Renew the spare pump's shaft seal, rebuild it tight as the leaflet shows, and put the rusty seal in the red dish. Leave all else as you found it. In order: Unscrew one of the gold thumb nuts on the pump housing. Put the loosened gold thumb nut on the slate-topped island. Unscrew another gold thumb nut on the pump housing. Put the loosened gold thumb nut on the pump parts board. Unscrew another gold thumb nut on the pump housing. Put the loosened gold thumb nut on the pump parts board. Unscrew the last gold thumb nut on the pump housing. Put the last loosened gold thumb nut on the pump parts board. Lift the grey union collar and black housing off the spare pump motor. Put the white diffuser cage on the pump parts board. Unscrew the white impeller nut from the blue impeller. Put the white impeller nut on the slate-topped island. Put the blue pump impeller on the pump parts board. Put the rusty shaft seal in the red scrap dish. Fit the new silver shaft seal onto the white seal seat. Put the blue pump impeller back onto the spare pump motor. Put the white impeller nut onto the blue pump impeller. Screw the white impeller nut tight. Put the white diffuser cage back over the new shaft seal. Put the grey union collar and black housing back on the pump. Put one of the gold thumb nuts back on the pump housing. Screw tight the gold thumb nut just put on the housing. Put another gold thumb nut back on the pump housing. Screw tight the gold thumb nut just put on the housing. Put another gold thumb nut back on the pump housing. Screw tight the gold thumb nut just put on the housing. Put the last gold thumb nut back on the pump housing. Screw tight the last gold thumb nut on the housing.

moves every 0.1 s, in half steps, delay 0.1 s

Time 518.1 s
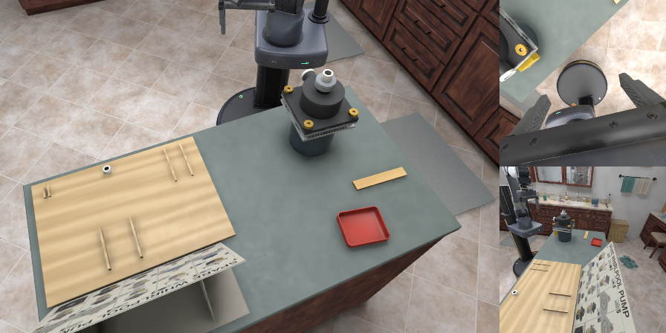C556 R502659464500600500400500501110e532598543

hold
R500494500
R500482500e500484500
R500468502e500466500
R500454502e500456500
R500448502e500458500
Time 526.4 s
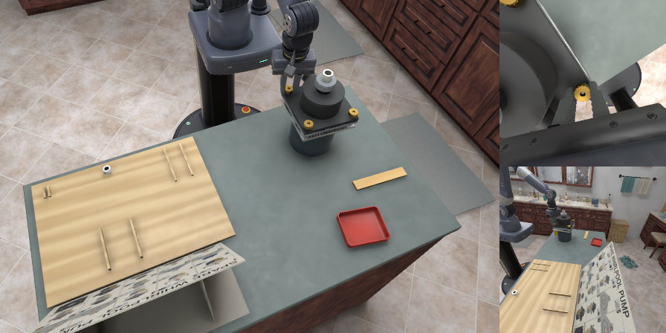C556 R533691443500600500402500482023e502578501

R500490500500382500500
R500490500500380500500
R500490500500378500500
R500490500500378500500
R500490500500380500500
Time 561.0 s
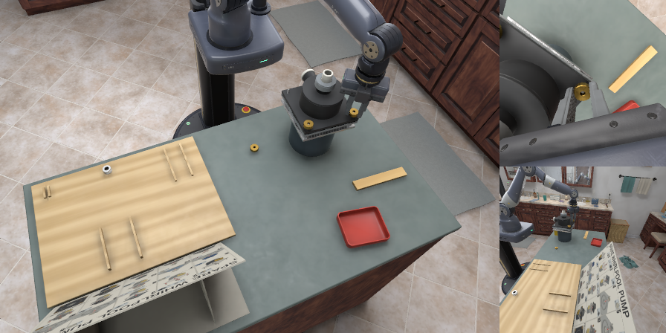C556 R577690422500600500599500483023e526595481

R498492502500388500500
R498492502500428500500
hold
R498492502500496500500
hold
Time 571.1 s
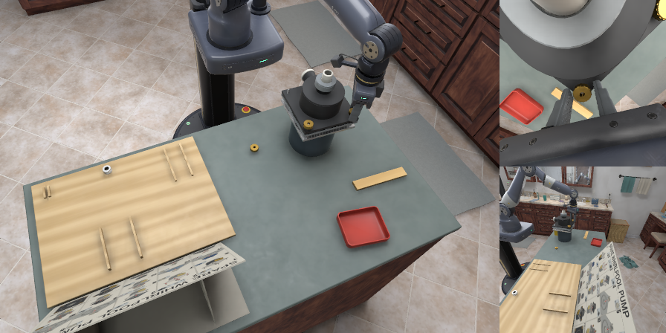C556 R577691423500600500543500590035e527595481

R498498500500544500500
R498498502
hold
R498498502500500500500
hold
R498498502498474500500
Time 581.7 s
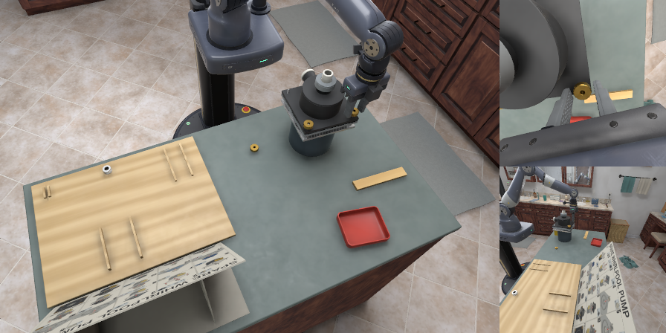C556 R577689422500600500589500546035e526595481

R497504504500582500500
R496504501500602500500
R496502501500604500500
R498500502500608500500
R498498502500606498500
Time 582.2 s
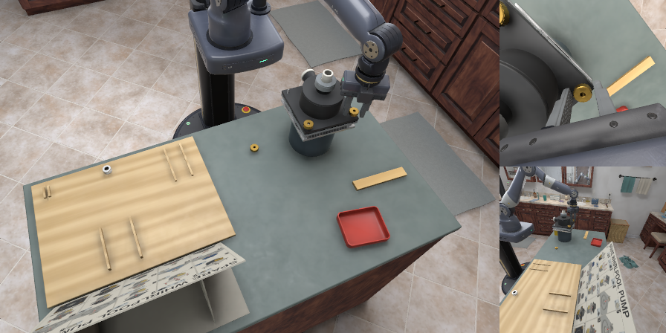C556 R577690422500600500595500468035e527595481

R498498502500606498500
R498498502500606500500
R498498502500606500500
R498498502500606500500
R498498502500604500500
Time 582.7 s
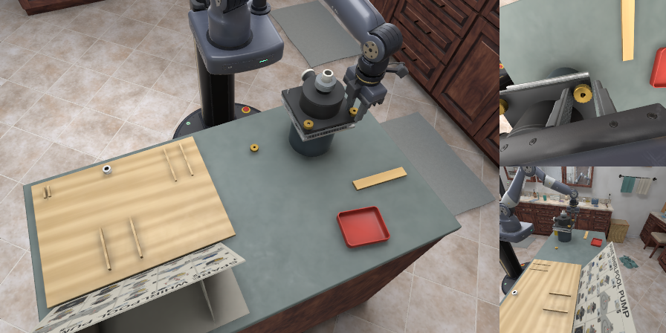C556 R577690423500600500534500406035e526595481

R498498502500598500465
R498498502500564500500
hold
hold
R498498502500492500500
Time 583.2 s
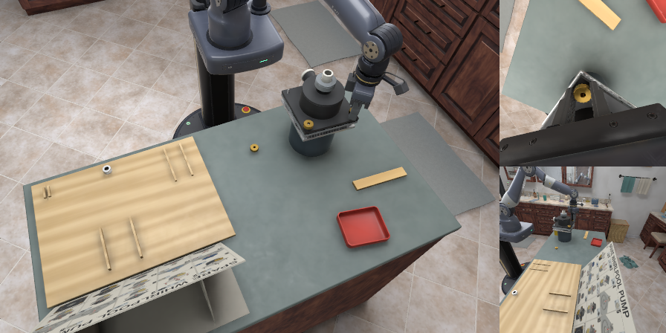C556 R577690422500600500468500405025e527595481

R498496502500456500500
R498494502500416500500
R498492502500398500500
R498490502500396500500
R498488502500394500500
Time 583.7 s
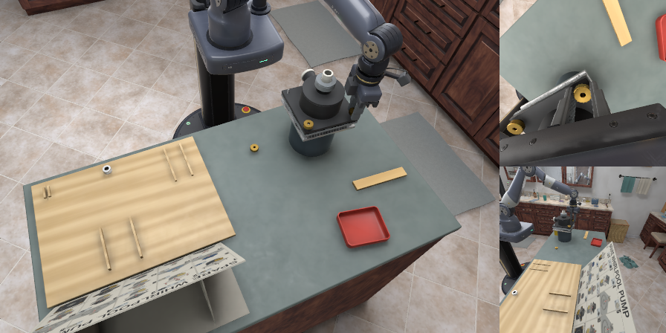C556 R577690422500600500529500404025e526595481

R498488502500394500500
R498490502500396500500
R498490502500396500500
R498490502500392500500
R498490502500394500500
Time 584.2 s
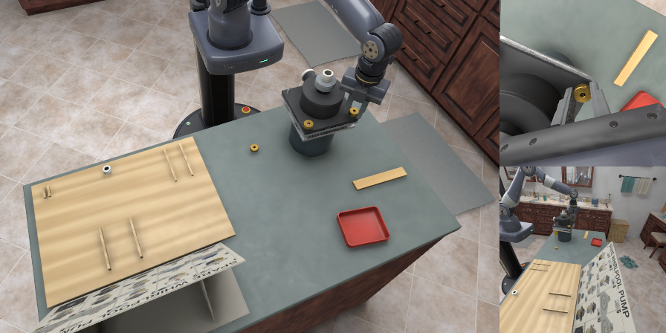C556 R577690422500600500592500462025e526595481

R498490502500396500500
R498500502500400500500
R498500502500438500500
hold
hold
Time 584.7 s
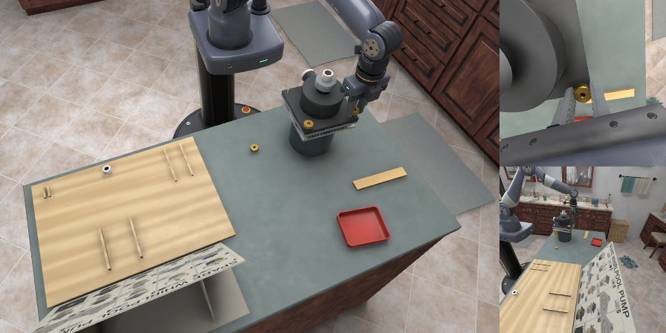C556 R577689423500600500589500546025e526595481

hold
R498486502
R496472501
R496462501500504500500
R494458501500508500500
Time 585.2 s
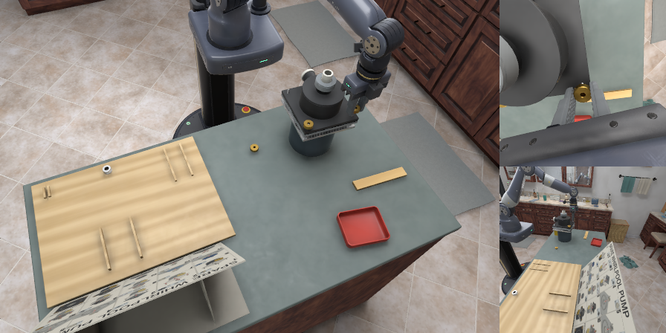C556 R577685423500600500589500546025e525593482

R483442495500520500500
R464426487500532500500
R429434476502544500500
R399452465502554500500
R380480459500560500500
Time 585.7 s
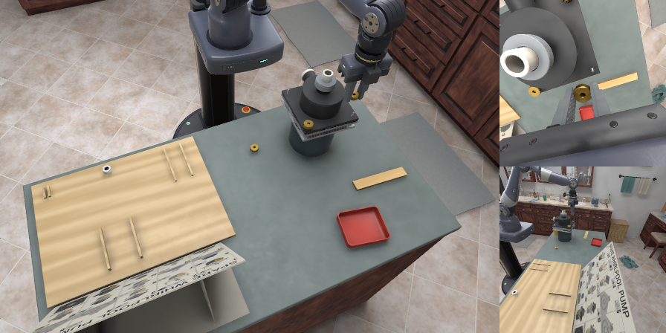C556 R569671419500600500597500524025e519589484

R374500458500566500500
R371514459500572502500
R371524459500580502500
R373530462500586502500
R374534464500590500500
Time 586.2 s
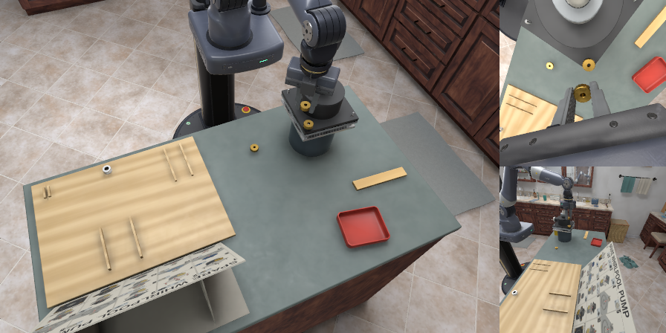C556 R536672407500600500592500460025e505586482

R372538466500598500500
R374540466500604502500
R376540468500606502500
R373542470500608502500
R375542472498608502500
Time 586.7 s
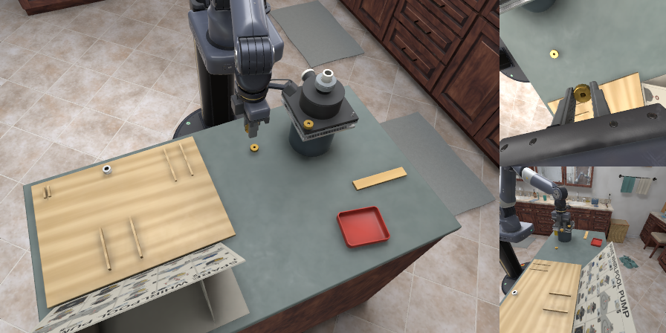C556 R499684397501600501513501401025e490591472

R375544474498608502500
R375546474500608500500
R378544477500602500500
R376544479500598502500
R375544481500592502500
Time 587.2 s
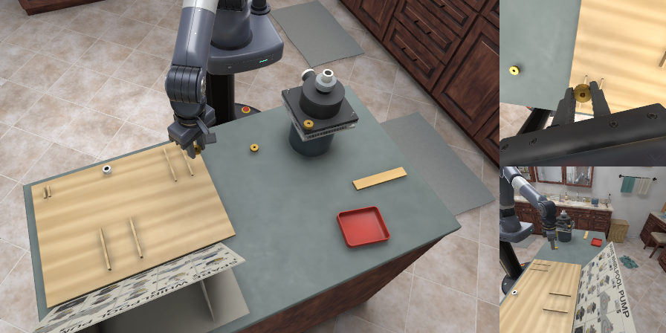C556 R465696389501600500424501435025e475600463

R377546483500584502500
R379546485500578502500
R376548489498574500500
R378550491498568500500
R383558492500562502500
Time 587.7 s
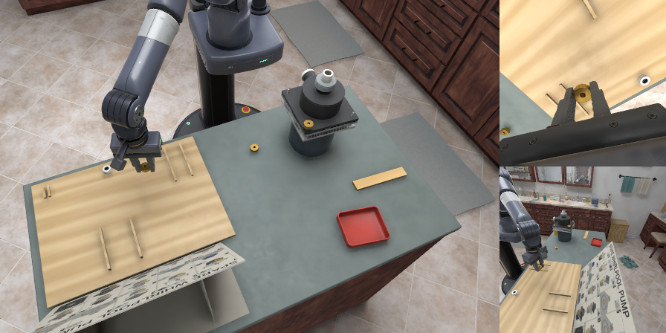C556 R435708384501600500400501499025e461613456

R395564494500554502500
R425566498498544502500
R455564500498532502500
R482550501500518502500
R496536501
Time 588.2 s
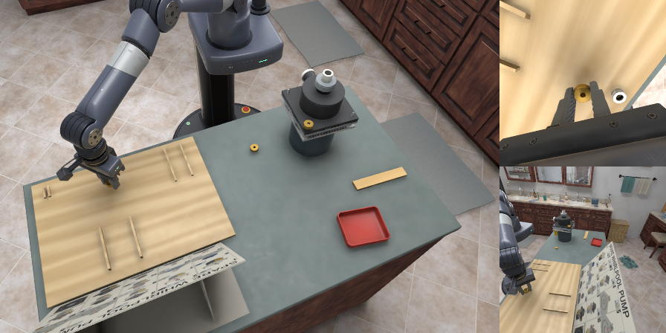C556 R410727382500600500411500546025e446635451

R502516500
R504504501500500500500
hold
R502498502
hold
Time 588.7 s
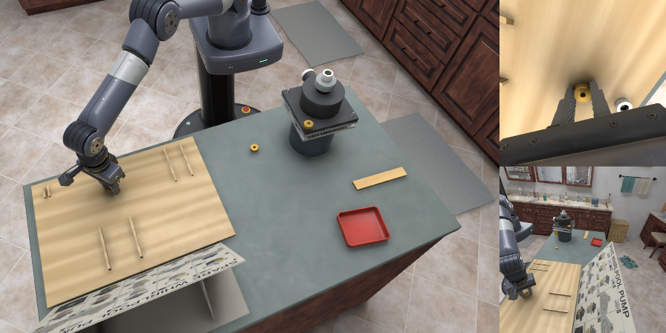C556 R410731382500600500412500547025e446637451

hold
R502498502
R504498503
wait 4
R502500502
hold
hold
hold
R502498502500500500518
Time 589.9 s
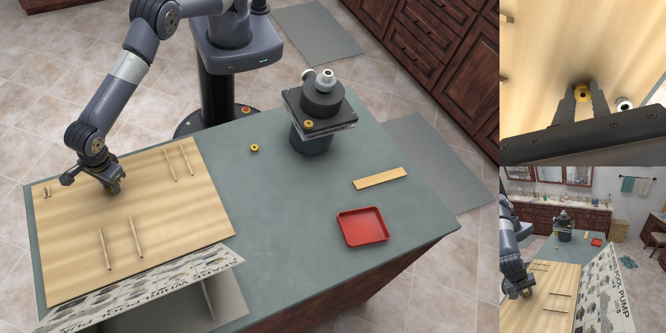C556 R410731382500600500412500547025e446636451

hold
hold
hold
hold
hold
R500476502
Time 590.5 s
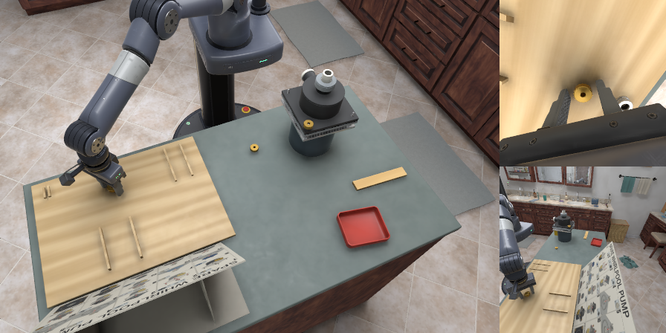C556 R410731383500600500412500547043e446636451

R504452503500502500500
R521430510500508500500
R545420521500514500500
R575420534498518500500
R597430549500522500500
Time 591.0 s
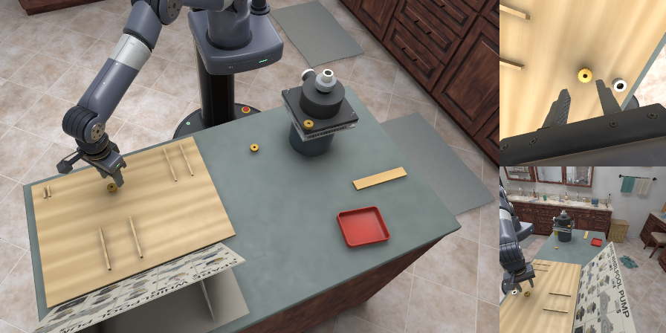C556 R417715385500600500416500554043e453618456

R609438559500526500500
R614444562500528498500
R614448566500530498500
R614450566502532498500
R614452566502536500500
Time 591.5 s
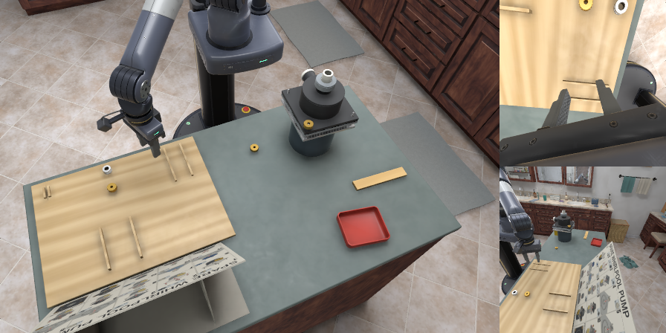C556 R446700402500600499432500573043e470593472

R614454566500538500500
R614456566500540498500
R613456568500542498500
R612456566500542498500
R614456566500544498500
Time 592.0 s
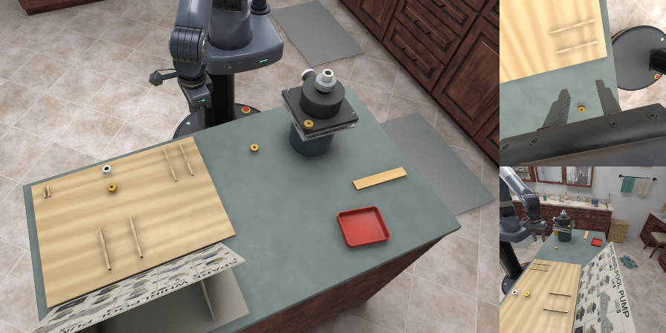C556 R476688420499600499463501593043e485580492

R616458567502544498500
R614460564502542498500
R616460565500542498500
R618460565500542498500
R616464563500538498500
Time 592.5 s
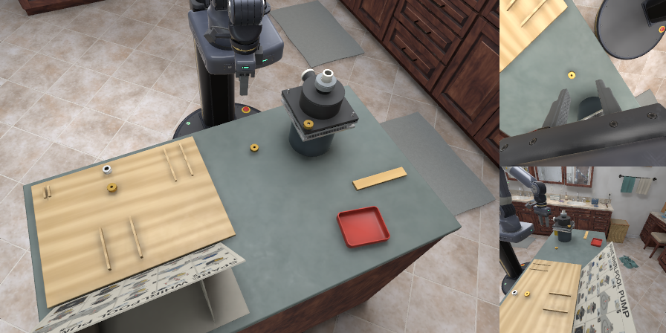C556 R507677438500600499502501600043e492574511

R621466561502536498500
R623470558502534498500
R622476554500532498500
R627488548500528498500
R629502539500526498500
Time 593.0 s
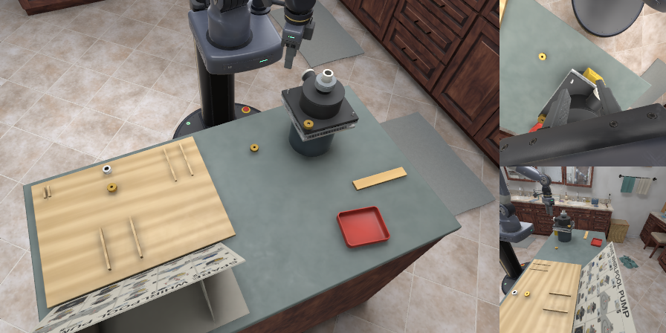C556 R539669454499600499533501594043e496574516

R617526516500522498500
R599546494500520498500
R569550480502514498500
R541542479500510498500
R517524485
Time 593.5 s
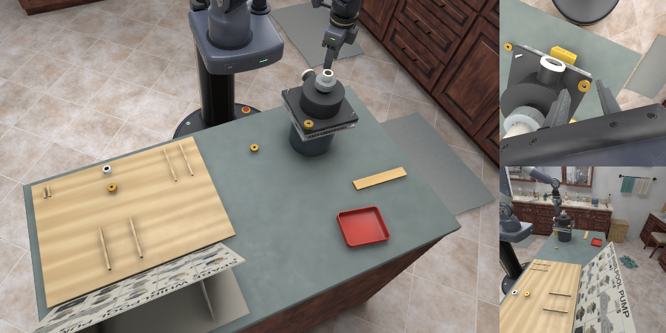C556 R564678456499600500549500587043e511578505

hold
hold
hold
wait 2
R496500499
hold
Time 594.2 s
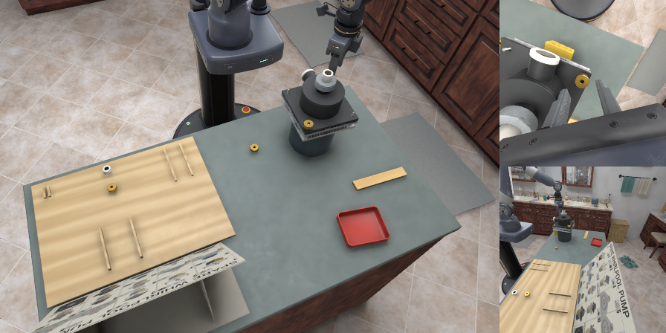C556 R565680455500600499550500587043e512579505

R496500499
hold
hold
hold
R498520500
R498540502
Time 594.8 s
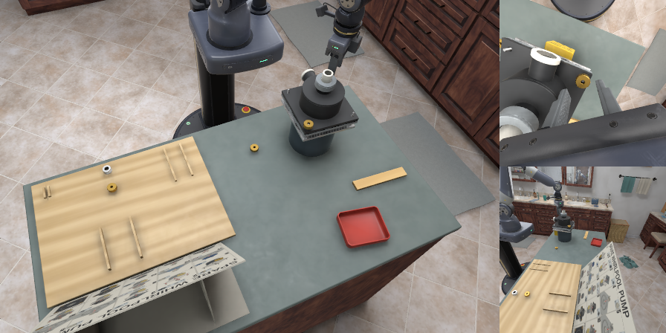C556 R565682454500600499550500587043e512579504

R498548502
R498542502500500500460
R498524500500500500460
R498508500500500500460
hold
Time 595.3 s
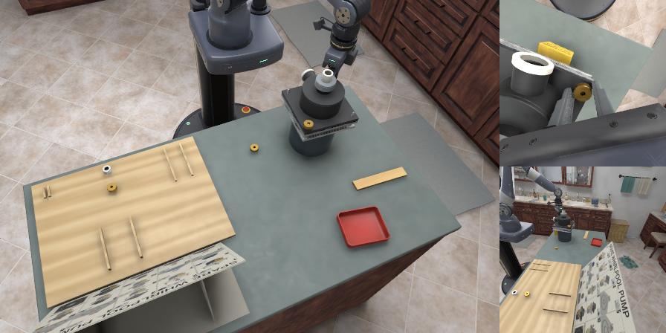C556 R565691454500600500550500587026e515581501

hold
hold
R498498502500492500500
R498496502500450500500
R498494500500406500500
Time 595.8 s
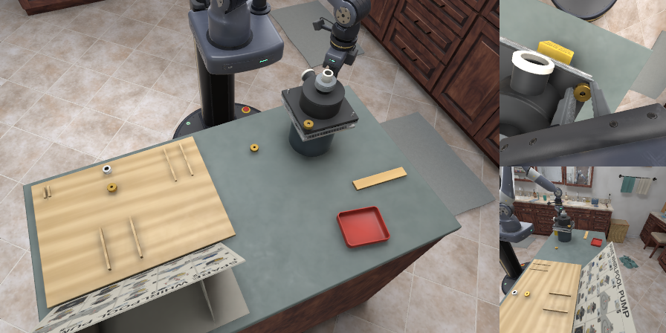C556 R565691454500600500544500590025e515581501

R498490500500386500500
R498488500500380500500
R498488500500378500500
R498488500500380500500
R498488500500378500500
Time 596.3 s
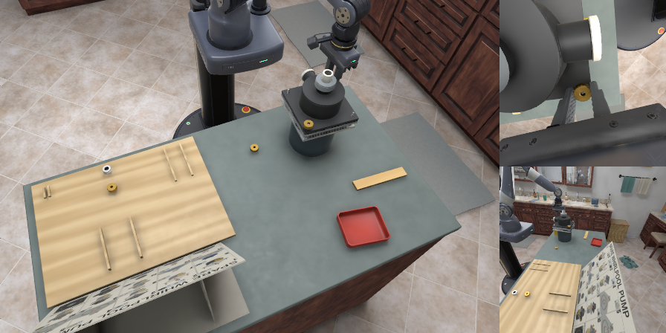C556 R565691455500600500442500581025e515581501

R498488500500380500500
R498488500500380500500
R498488500500380500500
R498488500500378500500
R498488500500380500500
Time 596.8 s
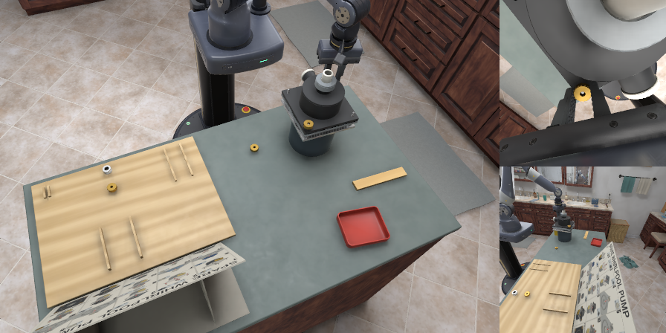C556 R565691455500600500404500472025e515581501

R498488500500380500500
R498488500500380500500
R498490500500378500500
R498490500498378500500
R500490500498382500500
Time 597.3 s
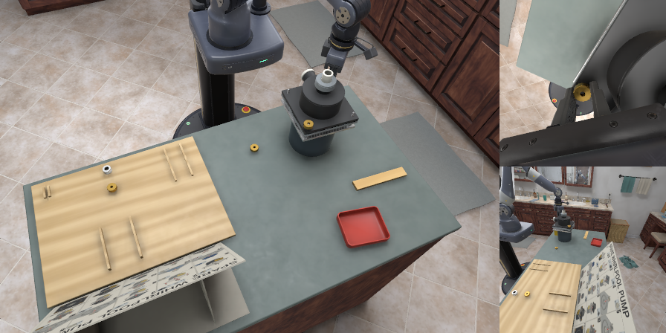C556 R565691455500600500484500401025e515581501

R500490500500382500500
R500490500500378500500
R500490500500378500500
R500490500500380500500
R500490500500378500500
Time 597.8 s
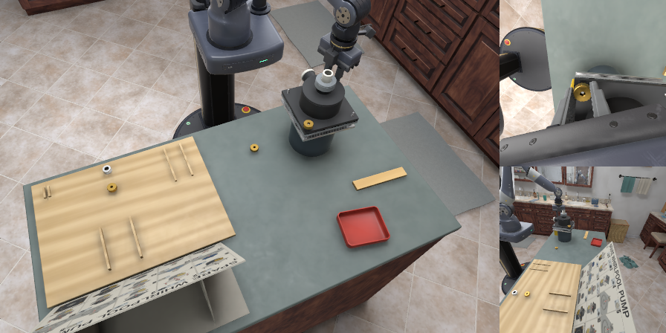C556 R565691454500600500575500434025e515581501

R498490500500380500500
R498490502500382500500
R498490502500380500500
R498490502500390500500
R498490502500430500500
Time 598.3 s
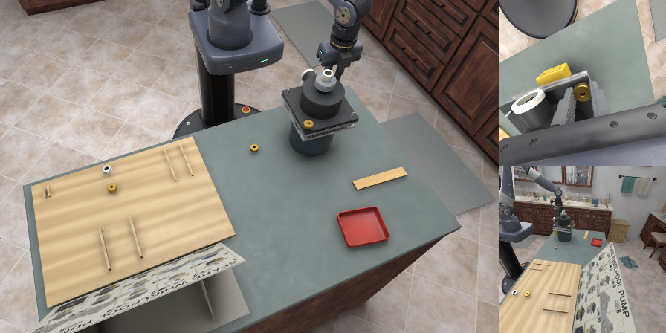C556 R565690454500600500592500538025e515581501

R498490502500474500500
hold
hold
R498490502500500500510
hold
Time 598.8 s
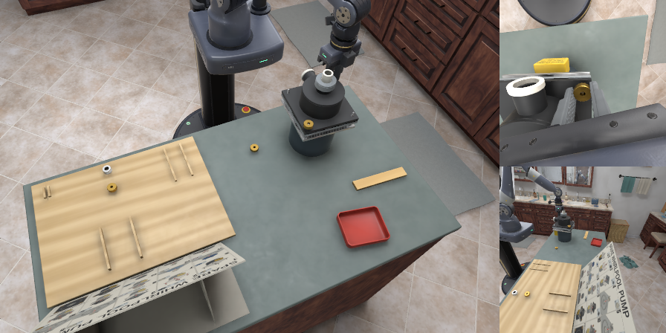C556 R565690454500600500582500557025e515581501

hold
hold
R498502502500510500500
R498502500500550500500
R498504500500594500500
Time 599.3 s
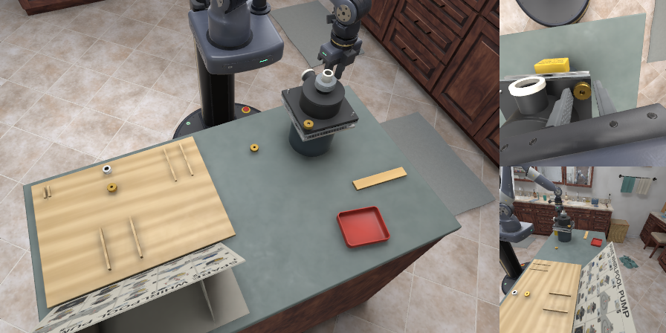C556 R565689454500600500591500542035e515581501

R496506501500614500500
R496504501500618500500
R498502502500622498500
R498500500500620498500
R498498500500618500500
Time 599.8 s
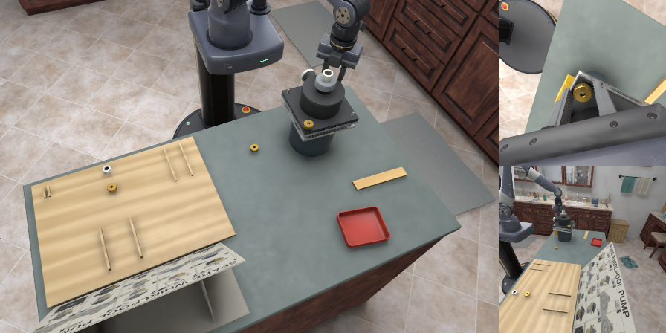C556 R565691455500600500579500439035e515581501

R498498500500620500500
R500500502500622500500
R498500502500620500500
R498498500500618500500
R498498500500620500500
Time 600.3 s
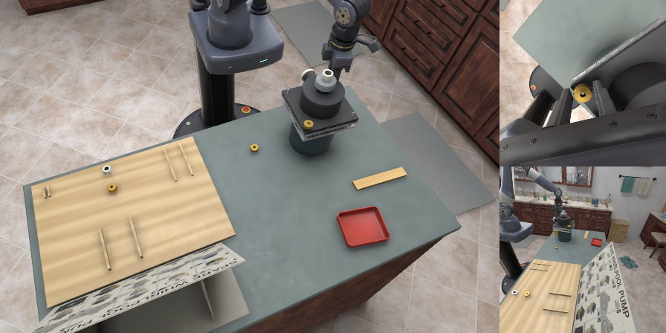C556 R565691455500600500490500401035e515581501

R498498502500620500500
R498498502500620498500
R498498502500618498500
R498500500500622500500
R498500500500620500500
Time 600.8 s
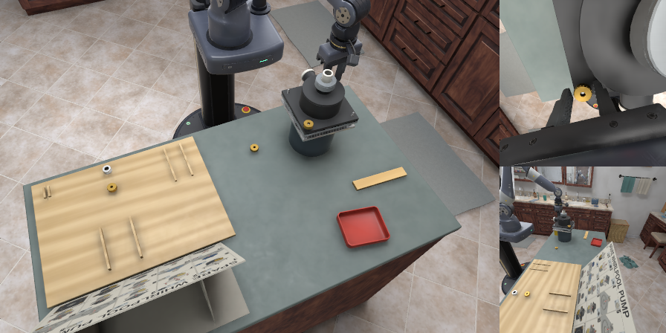C556 R565691454500600500403500477035e515581501

R498498500500620500500
R498498502500620500500
R498498502500620500500
R498500502500620500500
R498498500498620500500
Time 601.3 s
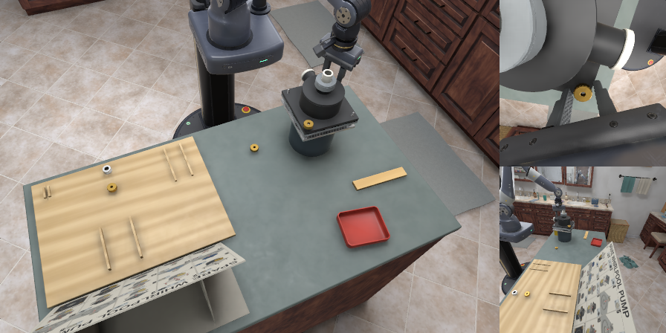C556 R565691455500600500429500570035e516581501

R498498500498618500500
R498498502500618498500
R498500502500620498500
R498500500500610500465
R498498500500570500500
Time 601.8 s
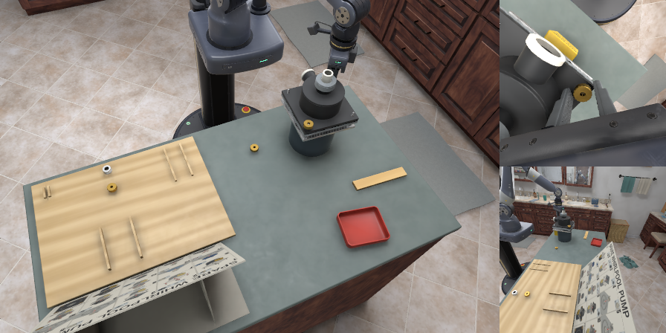C556 R565691455500600500541500591032e515581501

R498498500500526500500
hold
R498498500500492500500
R498496502500450500500
R498494502500404500500
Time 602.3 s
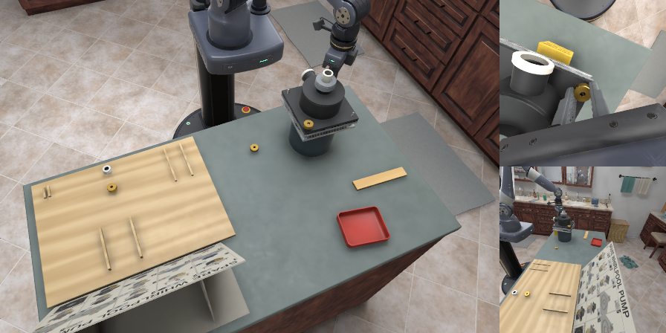C556 R565691454500600500545500589023e515581501

R498492500500384500500
R498490500500382500500
R498488500500378500500
R498488500500378500500
R498488500500382500500
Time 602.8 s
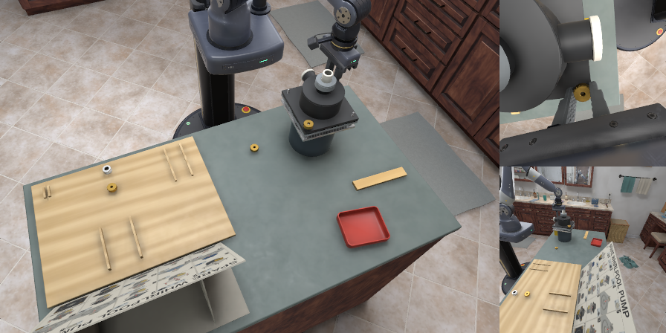C556 R565691455500600500442500582023e515581501

R498488500500380500500
R498488500500380500500
R498490500500380498500
R498490500500380498500
R498490500500380500500
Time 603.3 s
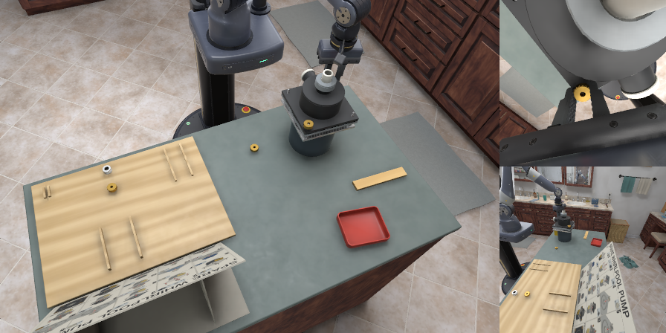C556 R565691455500600500404500472023e515581501

R498490500500380500500
R498490500500380500500
R498490500500378500500
R500490500500380500500
R500490500500380500500
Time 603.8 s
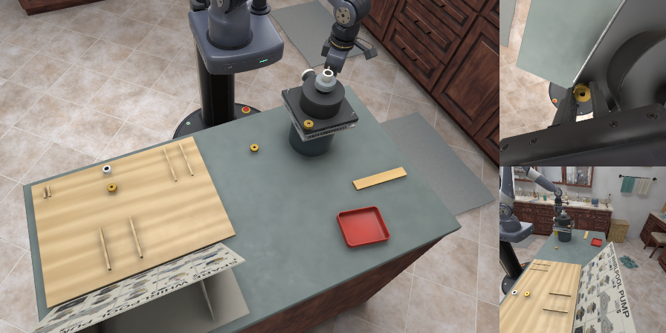C556 R565690455500600500483500401023e515581501

R500490500500380498500
R500490500500380498500
R500490500500380500500
R500490500500378500500
R500490500500378500500
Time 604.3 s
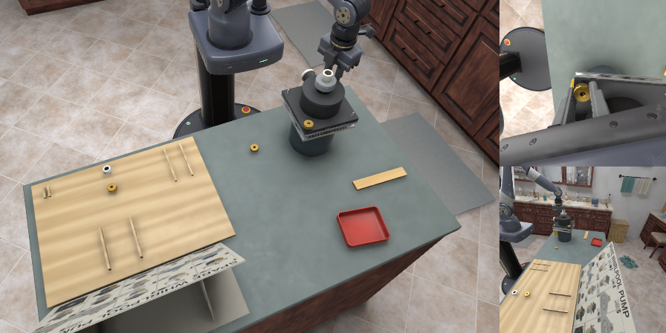C556 R565690454500600500582500442023e515581501

R498490502500380500500
R498490502500378500500
R498490502500378500500
R498490502500390500500
R498490502500428500500
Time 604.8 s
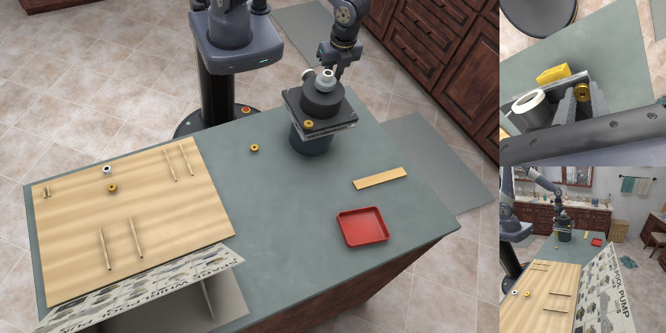C556 R565690454500600500589500546023e515581501

hold
hold
hold
R498490502500500500511
hold
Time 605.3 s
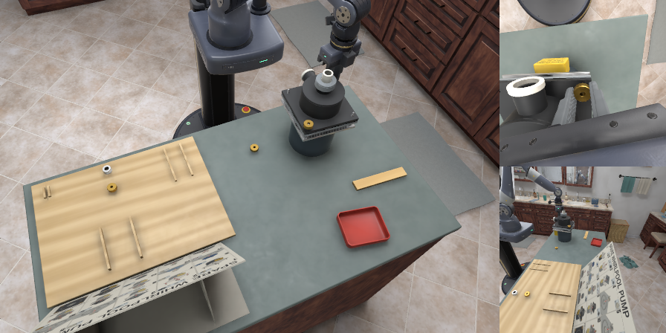C556 R565690454500600499583500556028e515581501

hold
hold
R498504502502526500500
R498504502502574500500
R498504500500610500500
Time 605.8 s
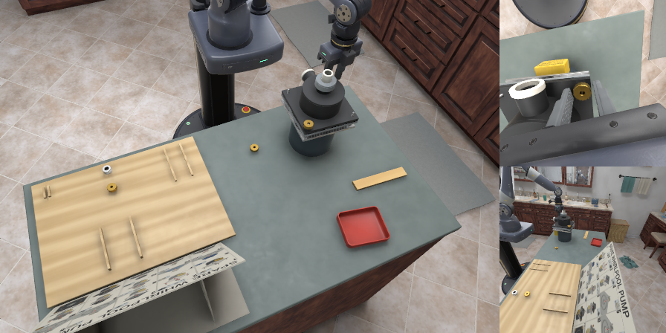C556 R565690455500600500594500534034e515581501

R498504500498620500500
R498504502500622500500
R498502502500622500500
R496500499500620500500
R498498500500618500500
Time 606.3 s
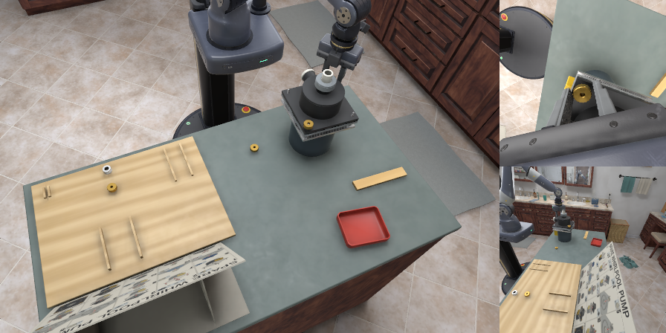C556 R565691454500600500579500439034e516581501

R498498502500620500500
R498500502500620500500
R498500502500620500500
R498498500500622500500
R498498500498622500500
